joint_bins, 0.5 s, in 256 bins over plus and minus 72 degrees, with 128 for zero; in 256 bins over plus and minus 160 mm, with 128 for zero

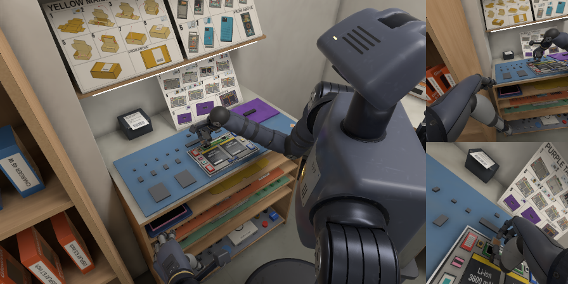R joints 7 25 1 114 -1 -95 45, 489 -385 36, 0 0 -100, 72 -70 0, 6, tips 18 32 106, 18 61 108, 7 45 63, -10 42 56, -22 41 51. L joints -4 33 5 134 71 -71 5, 391 145 145, -4 -56 -83, -84 46 -27, 96, tips 15 12 123, 21 -106 124, 4 -106 125, -13 -107 122, -28 -104 102. Torso joints 687. Camera 219 468 817, 20 -73 -66, -97 -23 -4

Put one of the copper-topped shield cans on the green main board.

125 127 128 132 126 127 130 0 128 128 128 128 128 128 128 128 128 128 128 128 128 128 128 128 128 128 128 128 128 128 255 128 128 128 128 128 128 128 128 128 128 128 128 128 128 128 128
